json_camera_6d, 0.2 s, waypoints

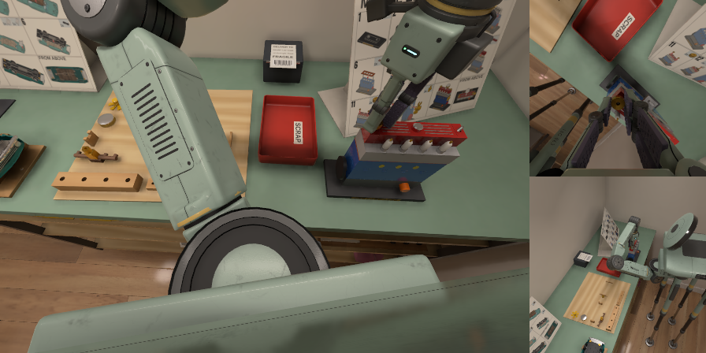R 184 -96 335, 0 48 88, 78 -55 30, 20. Base. Head -8 61. Camera 449, 0 -48 -88
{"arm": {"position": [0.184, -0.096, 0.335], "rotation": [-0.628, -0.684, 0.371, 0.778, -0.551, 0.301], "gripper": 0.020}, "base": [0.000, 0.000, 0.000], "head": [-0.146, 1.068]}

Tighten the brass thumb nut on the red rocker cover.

{"arm": {"position": [0.184, -0.096, 0.335], "rotation": [-0.207, -0.860, 0.467, 0.978, -0.182, 0.098], "gripper": 0.014}, "base": [0.000, 0.000, 0.000], "head": [-0.146, 1.067]}
